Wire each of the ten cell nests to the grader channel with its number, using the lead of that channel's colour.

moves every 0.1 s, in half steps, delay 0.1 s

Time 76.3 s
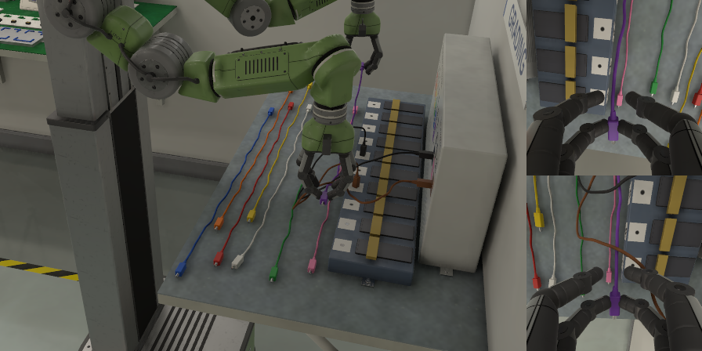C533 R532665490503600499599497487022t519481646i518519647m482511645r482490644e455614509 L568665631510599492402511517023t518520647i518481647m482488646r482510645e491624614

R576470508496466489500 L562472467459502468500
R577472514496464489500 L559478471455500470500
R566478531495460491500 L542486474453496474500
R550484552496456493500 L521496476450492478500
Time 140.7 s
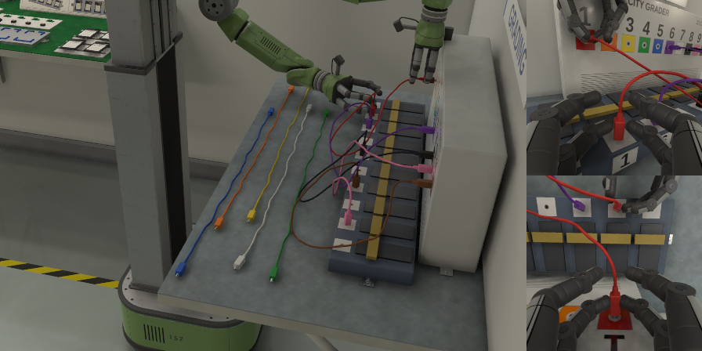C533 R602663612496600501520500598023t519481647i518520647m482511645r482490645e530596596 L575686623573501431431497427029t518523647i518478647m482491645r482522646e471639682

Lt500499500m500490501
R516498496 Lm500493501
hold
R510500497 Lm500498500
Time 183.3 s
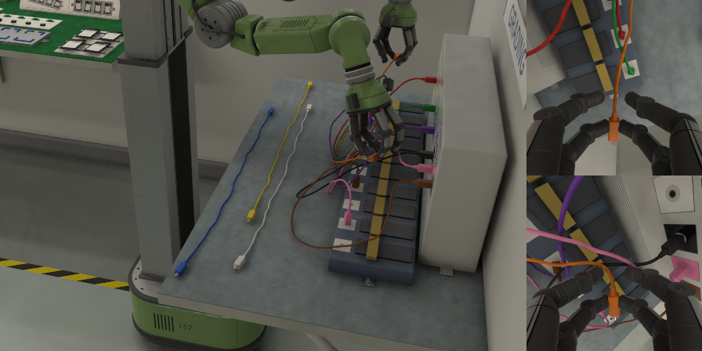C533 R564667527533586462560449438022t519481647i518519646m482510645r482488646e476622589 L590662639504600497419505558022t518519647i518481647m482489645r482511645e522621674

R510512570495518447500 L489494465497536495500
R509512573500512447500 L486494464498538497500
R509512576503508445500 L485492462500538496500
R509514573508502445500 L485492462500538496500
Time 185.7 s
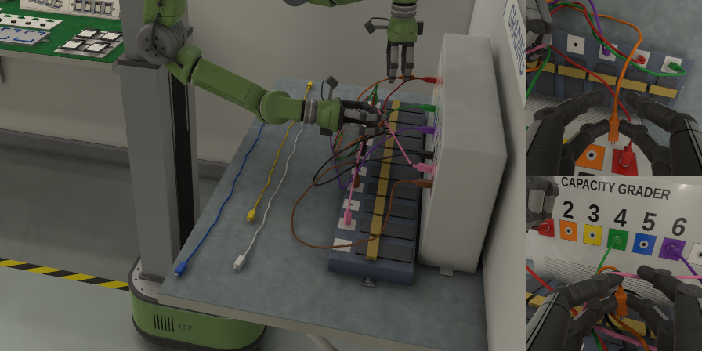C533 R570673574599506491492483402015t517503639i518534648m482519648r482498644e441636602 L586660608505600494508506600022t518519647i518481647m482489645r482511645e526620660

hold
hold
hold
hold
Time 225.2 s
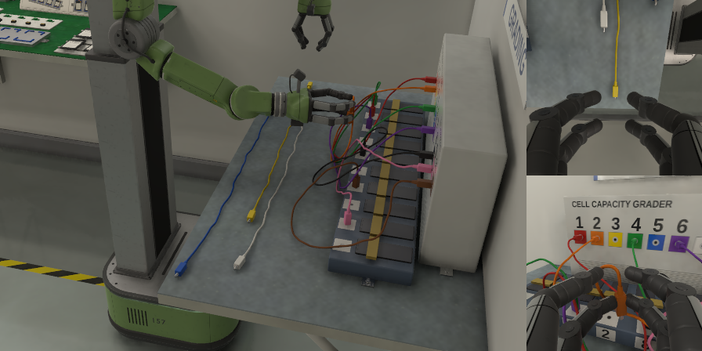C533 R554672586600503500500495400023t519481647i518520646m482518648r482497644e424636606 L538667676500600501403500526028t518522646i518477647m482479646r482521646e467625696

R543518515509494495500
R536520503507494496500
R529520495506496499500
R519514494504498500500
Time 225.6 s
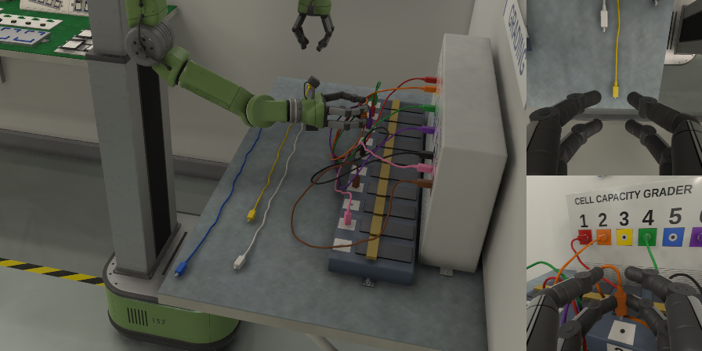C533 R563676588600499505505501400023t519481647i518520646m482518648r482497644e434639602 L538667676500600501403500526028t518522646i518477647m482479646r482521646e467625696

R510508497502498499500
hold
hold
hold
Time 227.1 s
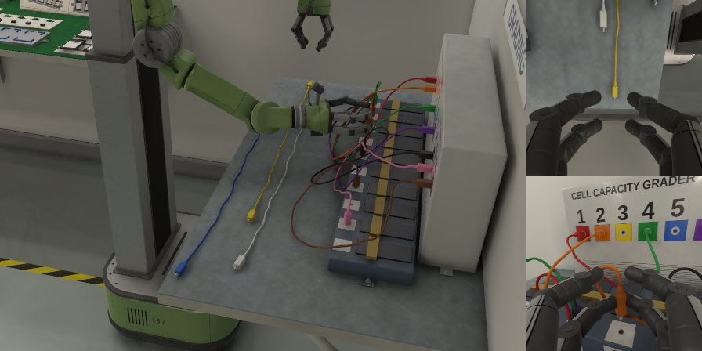C533 R565679588600499506506502400023t519481647i518520646m482518648r482497644e439639601 L538667676500600501403500526028t518522646i518477647m482479646r482521646e467625696

R501522502
R498520501
R498514501
R494512501
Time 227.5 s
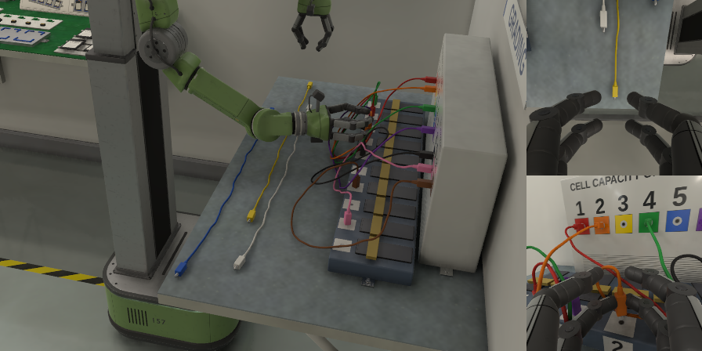C533 R566684588600499506506502400023t519481647i518520646m482518648r482497644e442640600 L538667676500600501403500526028t518522646i518477647m482479646r482521646e467625696

R491512500501500502500
R493512499
R494516501
R494518501499500503500
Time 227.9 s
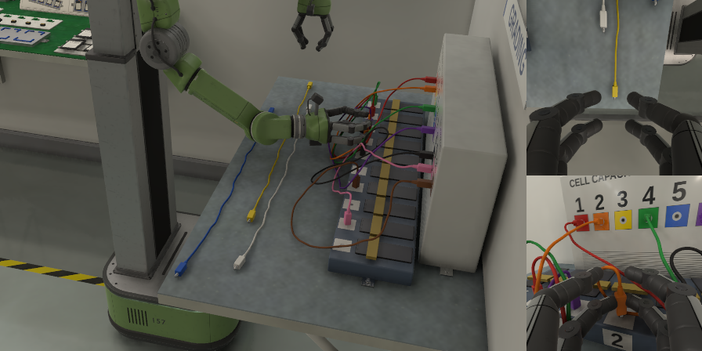C533 R565686588600499506506503400023t519481647i518520646m482518648r482497644e443640600 L538667676500600501403500526028t518522646i518477647m482479646r482521646e467625696

R492520502500500504500
R494520501
hold
R497516502
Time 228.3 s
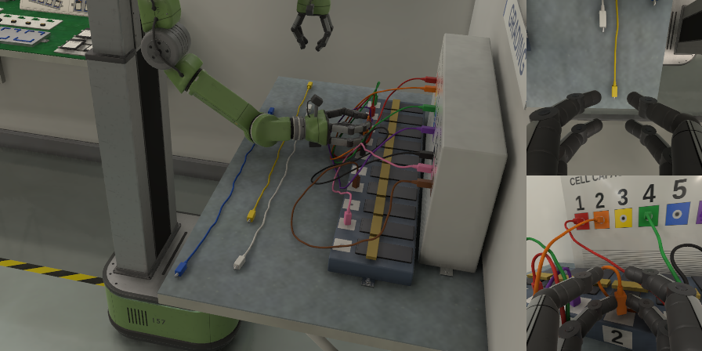C533 R565687588600499506506502400023t519481647i518520646m482518648r482497644e444640600 L537667676500600501403500526028t518522646i518477647m482479646r482521646e467625696

R498514501
R498506501
R498500501500500500500
R498498501
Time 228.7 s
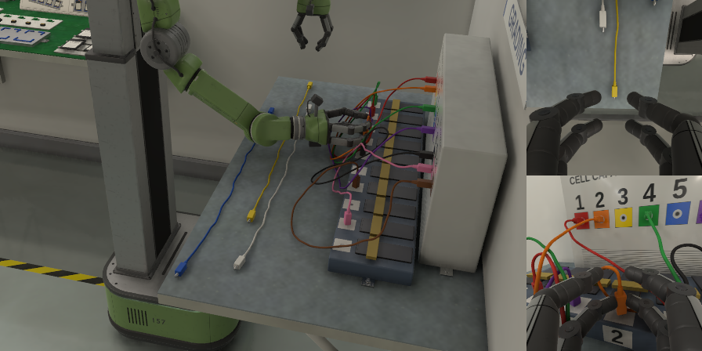C533 R565687588600499506506502400023t519481647i518520646m482518648r482497644e444640600 L538667676500600501403500526028t518522646i518477647m482479646r482521646e467625696

hold
hold
hold
R498486501
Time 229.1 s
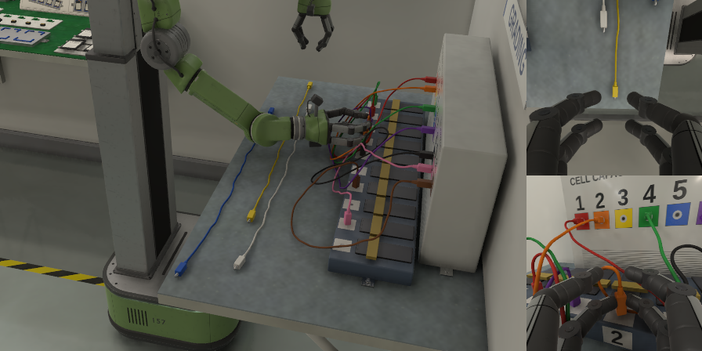C533 R565686588600499506506502400023t519481647i518520646m482518648r482497644e443640600 L538667676500600501403500526028t518522646i518477647m482479646r482521646e467625696

R500476500499500503500
R501476502
R501480502 L497498502
R508496502
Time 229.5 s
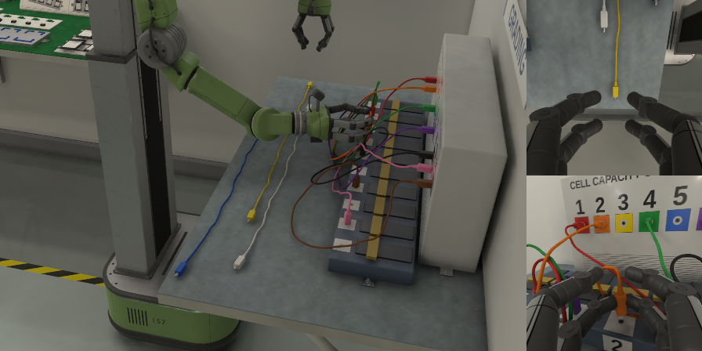C533 R565683588600500506506502400023t519481647i518520646m482518648r482497644e441640600 L538667676500600501403500526028t518522646i518477647m482479646r482521646e467625696

R520500503
R512506509
R497506515
R486504515
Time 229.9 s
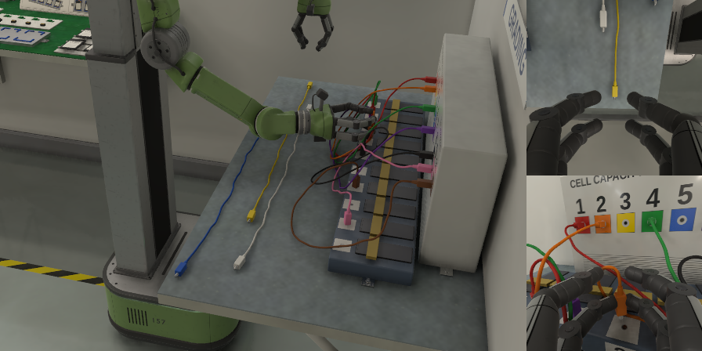C533 R568684589600500506506502400023t519481647i518520646m482518648r482497644e444640600 L538667676500600501403500526028t518522646i518477647m482479646r482521646e467625696

R478500510
R476498502
R478498494
R485498486
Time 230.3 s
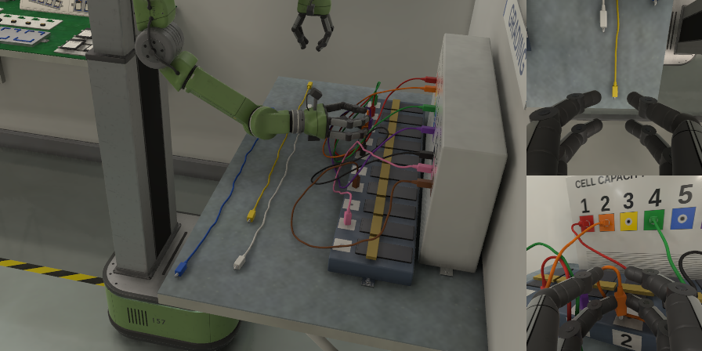C533 R564684590600500506506502400023t519481647i518520646m482518648r482497644e440640601 L538667676500600501403500526028t518522646i518477647m482479646r482521646e467625696

R489500481
R498498480
R505498481
R514498485
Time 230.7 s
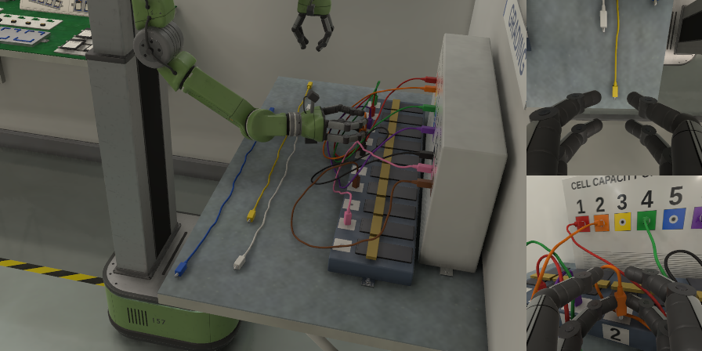C533 R563684587600500506506502400023t519481647i518520646m482518648r482497644e439640601 L538667676500600501403500526028t518522646i518477647m482479646r482521646e467625696

R517500490
R519498501
R517500509
R513500515
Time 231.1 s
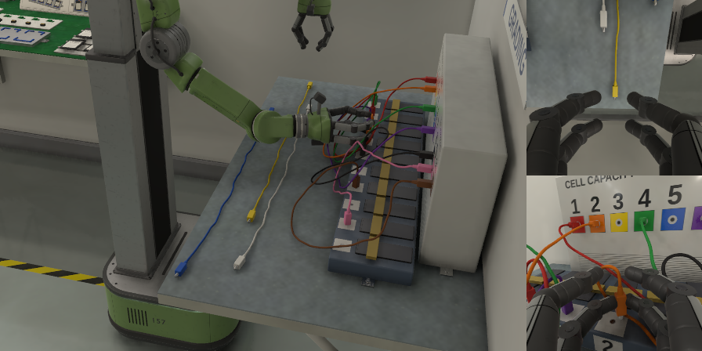C533 R566684585600500506506502400023t519481647i518520646m482518648r482497644e443640600 L538667676500600501403500526028t518522646i518477647m482479646r482521646e467625696

R507498517
R494498513
R482498505
R482498501
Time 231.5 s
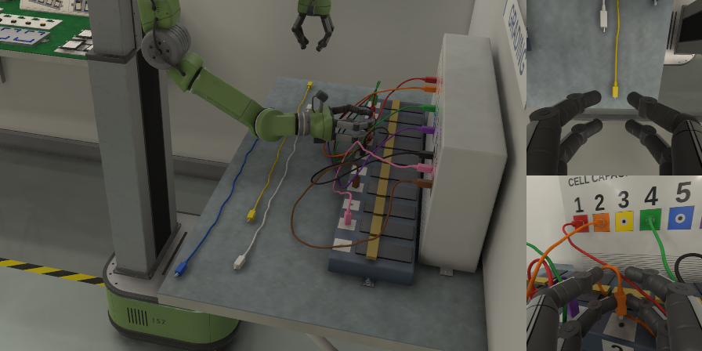C533 R567684588600500506506502400023t519481647i518520646m482518648r482497644e444640600 L538667676500600501403500526028t518522646i518477647m482479646r482521646e467625696

R487500498
R493502499
R497504499
R498506501
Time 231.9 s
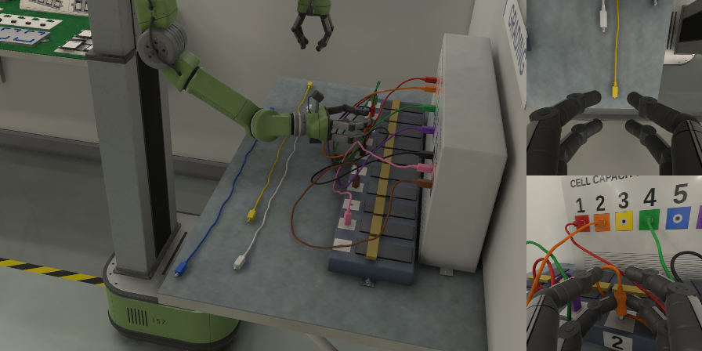C533 R565685588600500506506502400023t519481647i518520646m482518648r482497644e442640600 L538667676500600501403500526028t518522646i518477647m482479646r482521646e467625696

R498506501
hold
R496502500
hold
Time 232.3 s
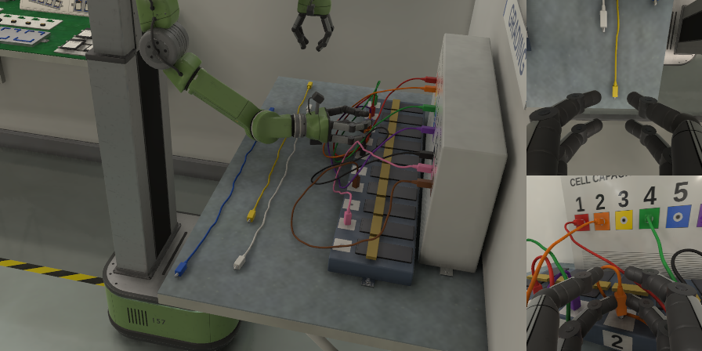C533 R565685588600500506506502400023t519481647i518520646m482518648r482497644e443640600 L538667676500600501403500526028t518522646i518477647m482479646r482521646e467625696

hold
R496510500
R496516500
R494520501
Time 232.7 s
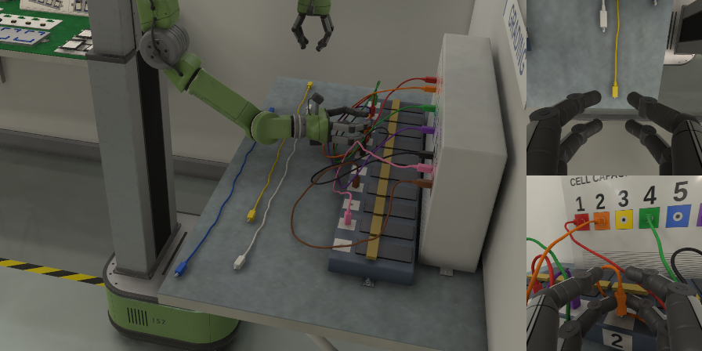C533 R565686588600499506506502400023t519481647i518520646m482518648r482497644e443640600 L538667676500600501403500526028t518522646i518477647m482479646r482521646e467625696

R491522500500500504500
R493520499
R496520500
hold
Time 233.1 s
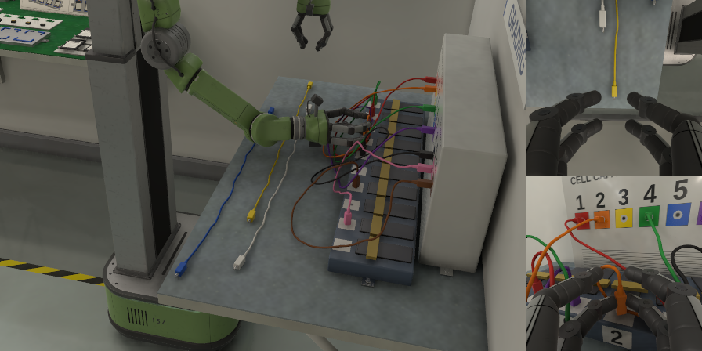C533 R565687588600499506506501400023t519481647i518520646m482518648r482497644e444640600 L537667676500600501403500526028t518522646i518477647m482479646r482521646e467625696

R498516501
R498510501501500502500
R498502501502500499500
R498500501
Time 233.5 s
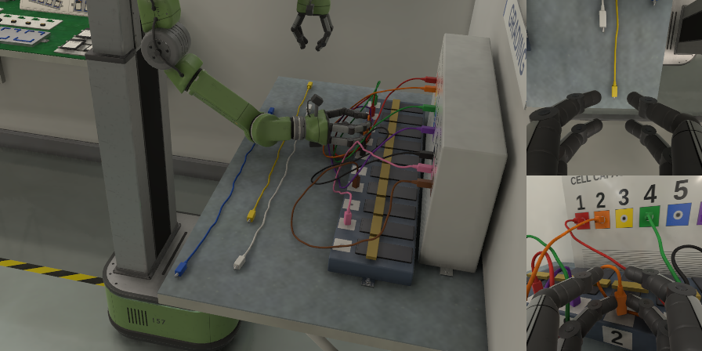C533 R565687588600499506506501400023t519481647i518520646m482518648r482497644e444640600 L538667676500600501403500526028t518522646i518477647m482479646r482521646e467625696

hold
hold
hold
R498488501
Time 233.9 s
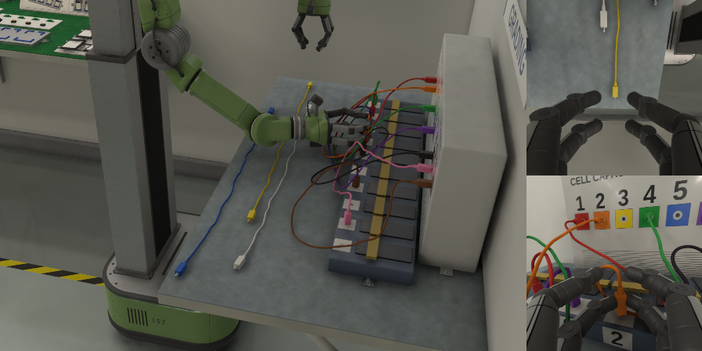C533 R565686588600499506506502400023t519481647i518520646m482518648r482497644e444640600 L538667676500600501403500526028t518522646i518477647m482479646r482521646e467625696

R500472500
R500454500
R498442501
R488448502
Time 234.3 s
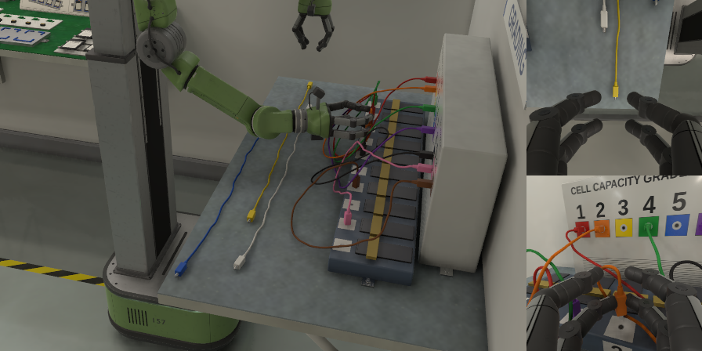C533 R565680588600499506506502400023t519481647i518520646m482518648r482497644e441639601 L538667676500600501403500526028t518522646i518477647m482479646r482521646e467625696

R482452501
R474470499
R470492496
R471516498
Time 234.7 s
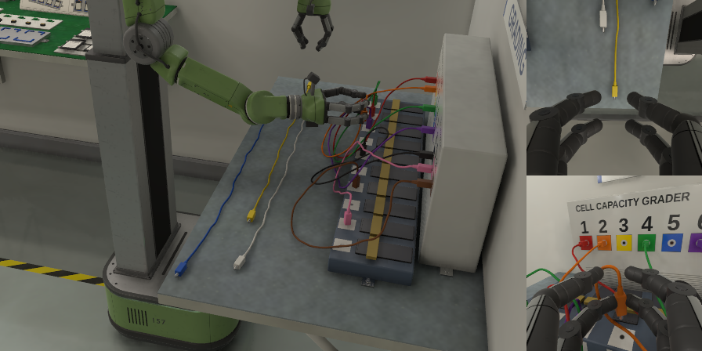C533 R561672588600499506506502400023t519481647i518520646m482518648r482497644e433638603 L538667676500600501403500526028t518522646i518477647m482479646r482521646e467625696

R477532499
R486542499
R496544500
R503534501
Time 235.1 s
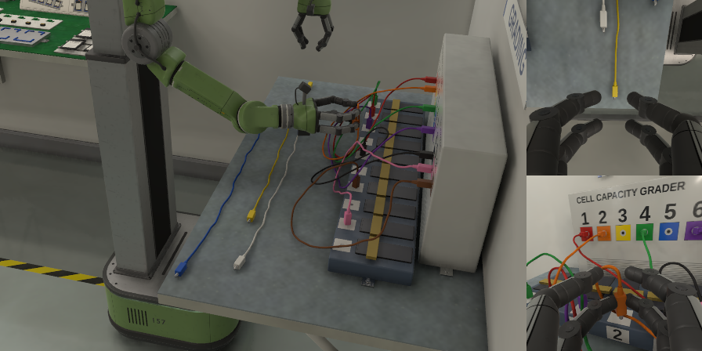C533 R557679587600499506506502400023t519481647i518520646m482518648r482497644e432638603 L538667676500600501403500526028t518522646i518477647m482479646r482521646e467625696

R510522501
R520512503
R527506503
R531502503
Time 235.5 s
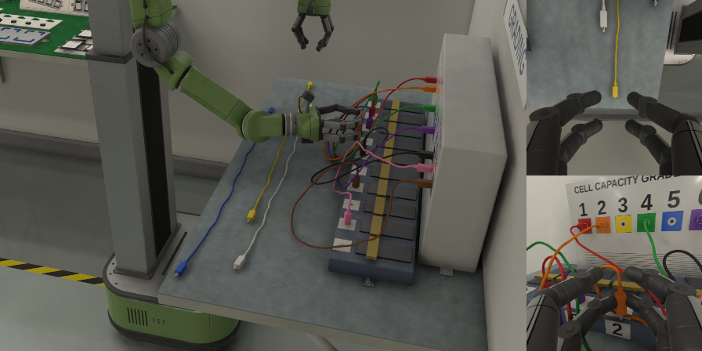C533 R561684588600498506506502400023t519481647i518520646m482518648r482497644e438639602 L538667676500600501403500526028t518522646i518477647m482479646r482521646e467625696

R531500503
R524498502
R516498500
R503500501
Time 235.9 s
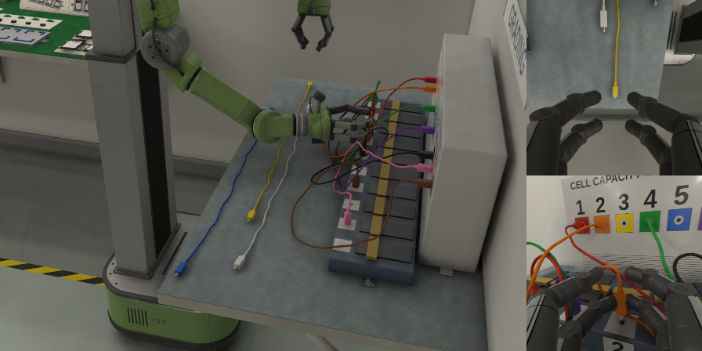C533 R567684588600499506506502400023t519481647i518520646m482518648r482497644e443640600 L538667676500600501403500526028t518522646i518477647m482479646r482521646e467625696

R494498501
R488498500
R488498500
R491500500
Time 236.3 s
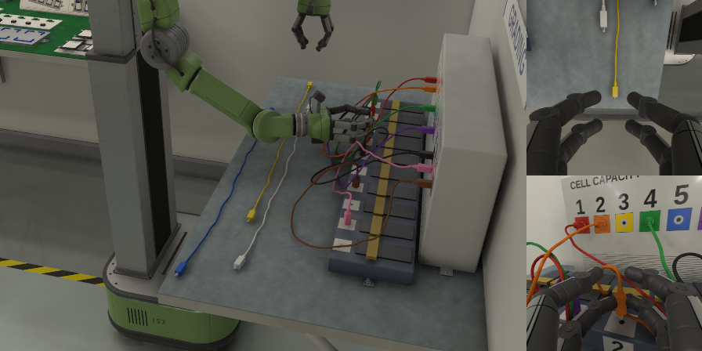C533 R566684588600499506506502400023t519481647i518520646m482518648r482497644e443640600 L538667676500600501403500526028t518522646i518477647m482479646r482521646e467625696

hold
R497502499
R497504499
R496506500
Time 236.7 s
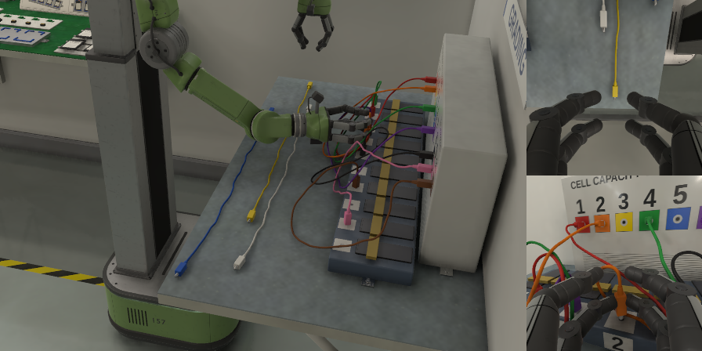C533 R565685588600499506506502400023t519481647i518520646m482518648r482497644e443640600 L538667676500600501403500526028t518522646i518477647m482479646r482521646e467625696

R497506502
R497504502499500503500
hold
hold
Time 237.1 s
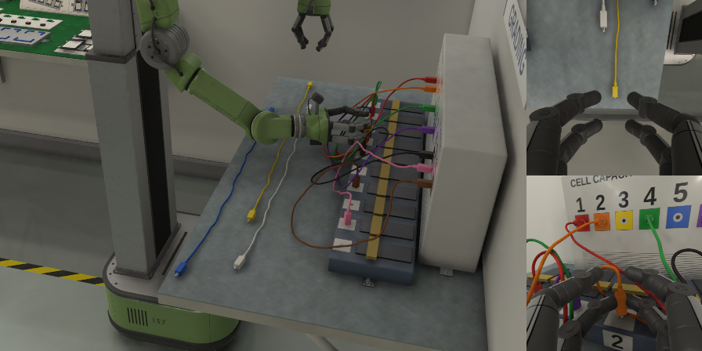C533 R565685588600499506506502400023t519481647i518520646m482518648r482497644e443640600 L538667676500600501403500526028t518522646i518477647m482479646r482521646e467625696

R496510500
R496516500503500501500
R494520501502500503500
R491522500
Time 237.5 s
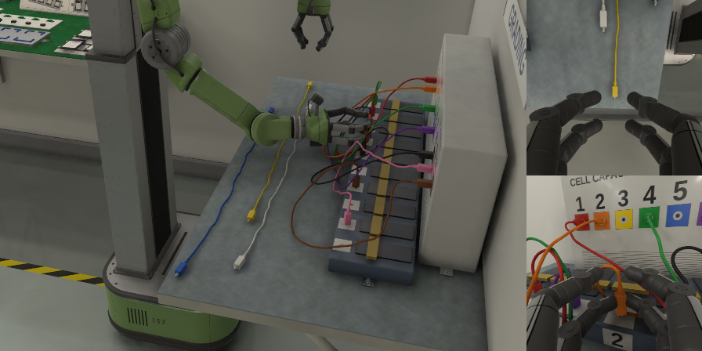C533 R565686588600499506506502400023t519481647i518520646m482518648r482497644e444640600 L538667676500600501403500526028t518522646i518477647m482479646r482521646e467625696

R494520501
hold
R498518501
hold
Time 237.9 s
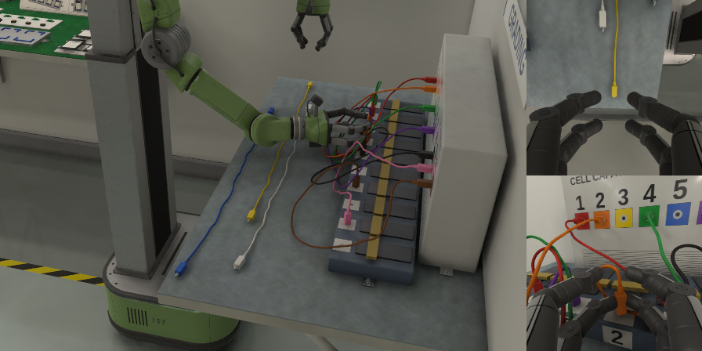C533 R565687588600499506506502400023t519481647i518520646m482518648r482497644e444640600 L537667676500600501403500526028t518522646i518477647m482479646r482521646e467625696

R498510501502500503500
R498502501503500501500
R498500501
hold
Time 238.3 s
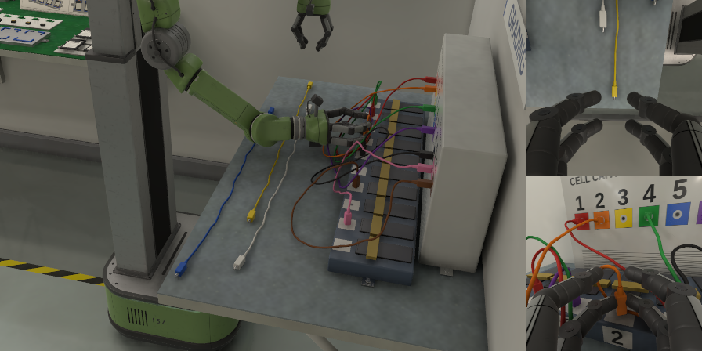C533 R565686588600499506506502400023t519481647i518520646m482518648r482497644e444640600 L538667676500600501403500526028t518522646i518477647m482479646r482521646e467625696

hold
R498502501500500500500
hold
hold
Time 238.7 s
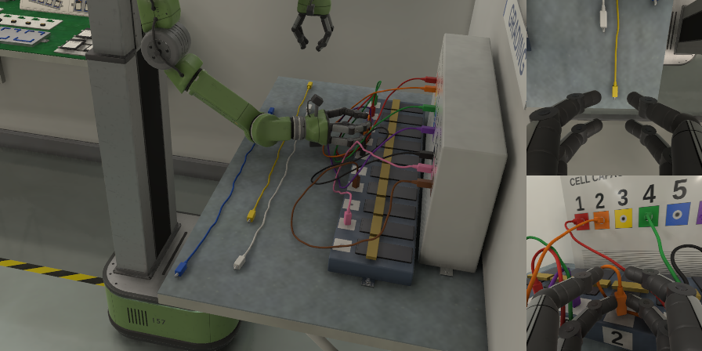C533 R565686588600499506506502400023t519481647i518520646m482518648r482497644e444640600 L538667676500600501403500526028t518522646i518477647m482479646r482521646e467625696

R498488501
R498478501
R501476502500500500500
R501480502
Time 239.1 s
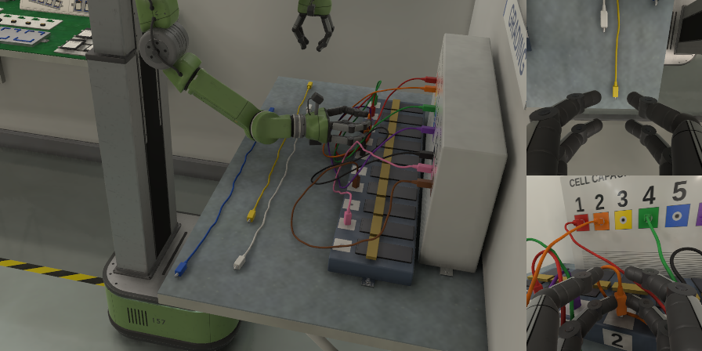C533 R565684588600499506506503400023t519481647i518520646m482518648r482497644e442640600 L538667676500600501403500526028t518522646i518477647m482479646r482521646e467625696

R508494502
R518502504
R512506509
R499506514
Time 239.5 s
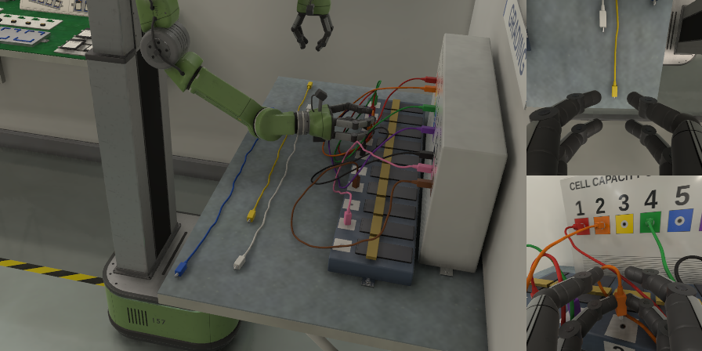C533 R568683588600499506506502400023t519481647i518520646m482518648r482497644e444640600 L538667676500600501403500526028t518522646i518477647m482479646r482521646e467625696

R486504515
R478500510
R476498502
R478498494
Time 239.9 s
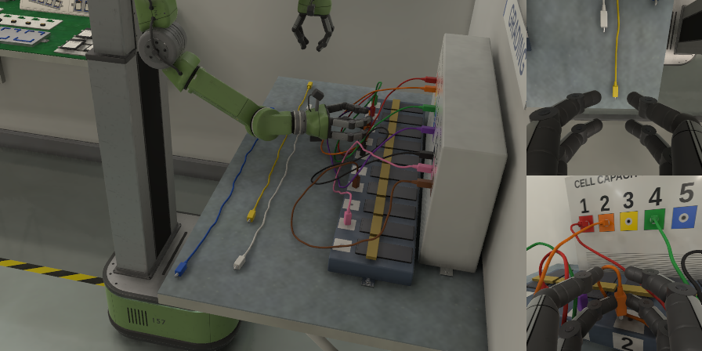C533 R565684591600500506506502400023t519481647i518520646m482518648r482497644e442640600 L538667676500600501403500526028t518522646i518477647m482479646r482521646e467625696

R483500487
R492498482
R500498479
R505500481
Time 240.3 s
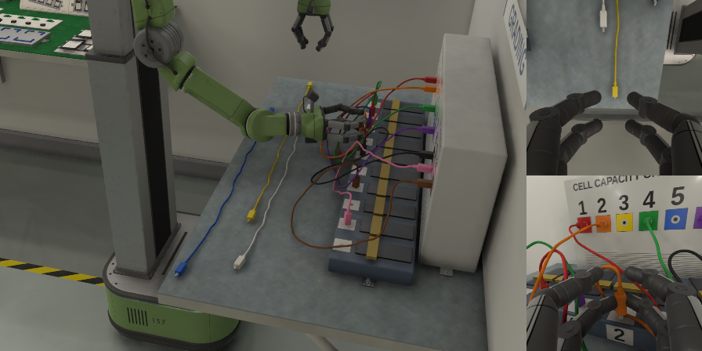C533 R562684588600499506506502400023t519481647i518520646m482518648r482497644e440639601 L538667676500600501403500526028t518522646i518477647m482479646r482521646e467625696

R513498486
R517498490
R518498499
R517500509
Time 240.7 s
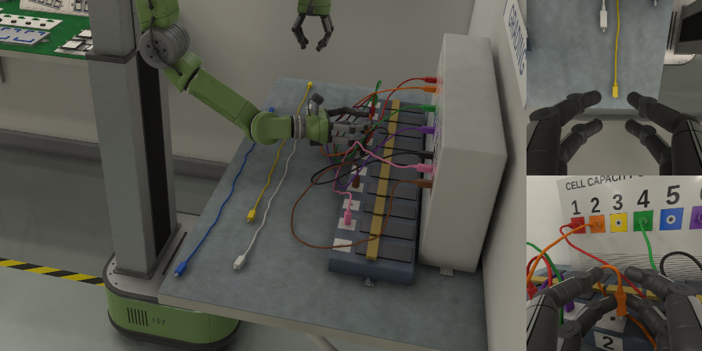C533 R565684585600499506506502400023t519481647i518520646m482518648r482497644e443639600 L538667676500600501403500526028t518522646i518477647m482479646r482521646e467625696

R513500515
R507498517
R494498513
R482498505
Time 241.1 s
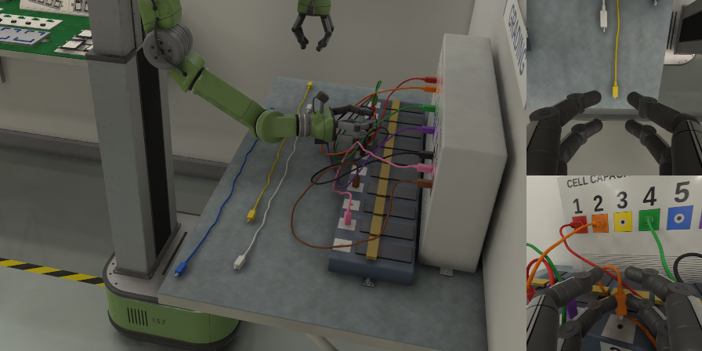C533 R568684588600499506506502400023t519481647i518520646m482518648r482497644e445640599 L538667676500600501403500526028t518522646i518477647m482479646r482521646e467625696

R482498501
R488500500
R495502499
R497504499
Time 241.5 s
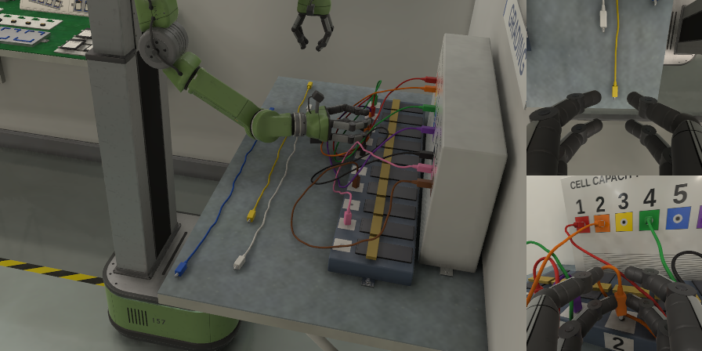C533 R565684588600499506506503400023t519481647i518520646m482518648r482497644e442639600 L538667676500600501403500526028t518522646i518477647m482479646r482521646e467625696

R498506501
R497506502
hold
hold
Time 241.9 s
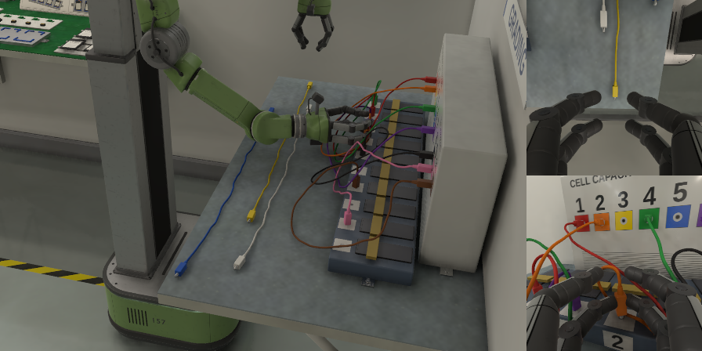C533 R565685588600499506506502400023t519481647i518520646m482518648r482497644e443640600 L538667676500600501403500526028t518522646i518477647m482479646r482521646e467625696

R496510500501500502500
R496518500
R494522501502500503500
R492522502
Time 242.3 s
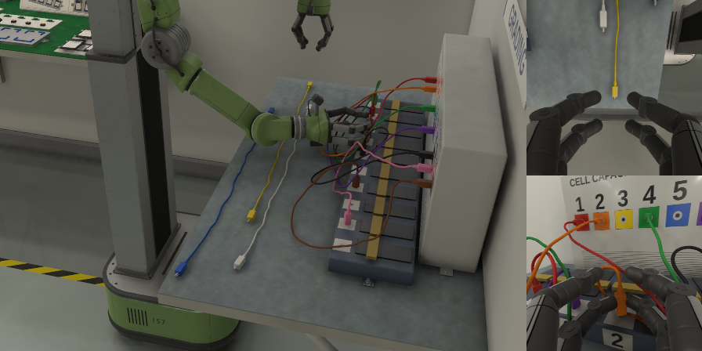C533 R565686588600499506506502400023t519481647i518520646m482518648r482497644e444640600 L538667676500600501403500526028t518522646i518477647m482479646r482521646e467625696

R494522501500500504500
hold
hold
R497518502
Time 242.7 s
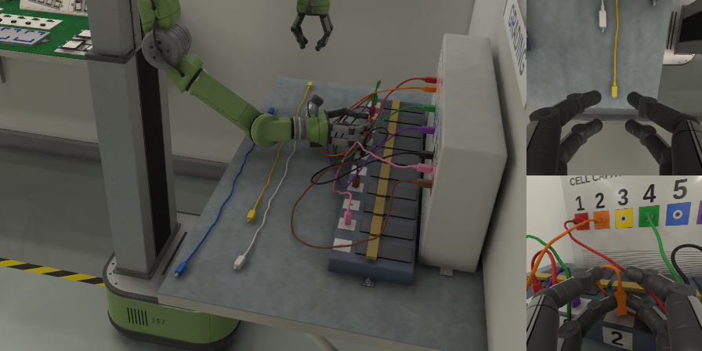C533 R565687588600499506506502400023t519481647i518520646m482518648r482497644e445640599 L537667676500600501403500526028t518522646i518477647m482479646r482521646e467625696

R497510502502500503500
R498502501503500501500
R498502501
hold
